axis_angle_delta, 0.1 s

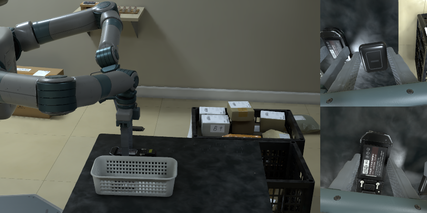R 549 -284 29, 0 0 -100, 21 98 0, 57. L 554 -159 66, 25 -31 -92, 20 94 -26, 57. Camera 511 -1777 840, 9 91 -40, 100 -10 1

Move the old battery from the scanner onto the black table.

right position: 0.0 0.0 0.0; gripper: 4.1
left position: 0.0 0.0 0.0; gripper: 4.7
